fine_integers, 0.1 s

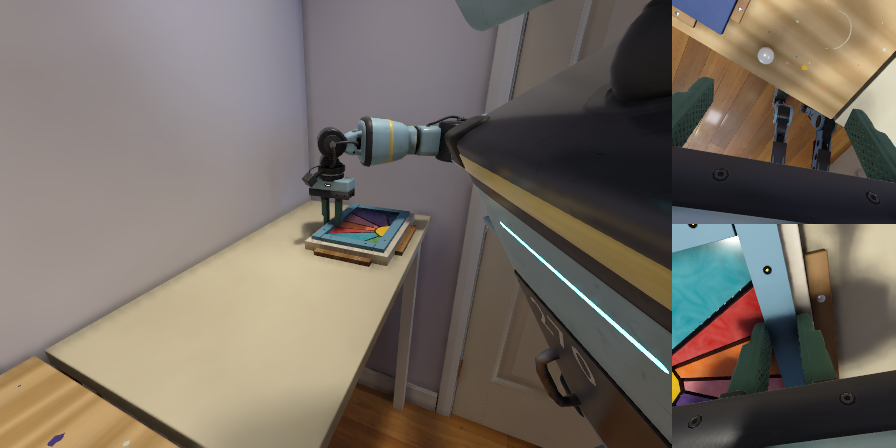R 388 -559 40, 0 -1 -100, 94 -33 1, 23. L 523 207 272, 0 0 -100, 0 -100 0, 110. Base. Camera 306 192 336, 9 -92 -37, -100 -9 -1
38793,-55866,3969,25549,18148,-9,2275,52290,20733,27198,31404,22,16,11000,0,0,0

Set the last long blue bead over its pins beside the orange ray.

38808,-55874,3989,25550,18144,-11,3775,52290,20738,27196,31404,22,15,11000,-15,21,-2
